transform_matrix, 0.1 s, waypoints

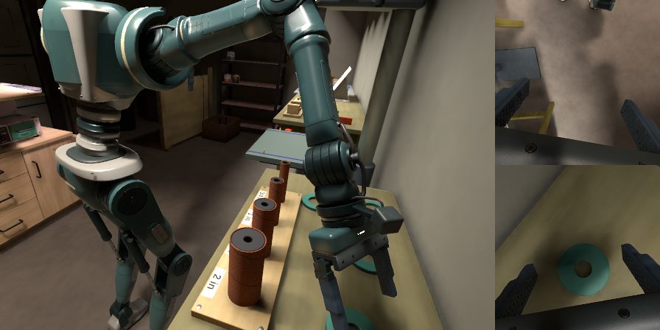R -51 -785 77, -20 -50 -84, -93 37 0, 101. L 334 55 241, 0 0 -100, 0 100 0, 110. Base. Camera -367 -781 408, 74 52 -43, 59 -80 6
right matrix: -0.314 -0.929 -0.195 -0.051 -0.783 0.369 -0.500 -0.785 0.537 -0.004 -0.844 0.077; gripper: 0.101
left matrix: -1.000 -0.001 0.000 0.334 -0.001 1.000 0.000 0.055 0.000 0.000 -1.000 0.241; gripper: 0.110
base: 0.000 0.000 0.000

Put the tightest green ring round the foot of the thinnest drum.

right matrix: -0.312 -0.930 -0.194 -0.052 -0.784 0.367 -0.501 -0.785 0.537 -0.004 -0.843 0.078
left matrix: -1.000 -0.001 0.000 0.335 -0.001 1.000 0.000 0.054 0.000 0.000 -1.000 0.242
base: 0.000 0.000 0.001
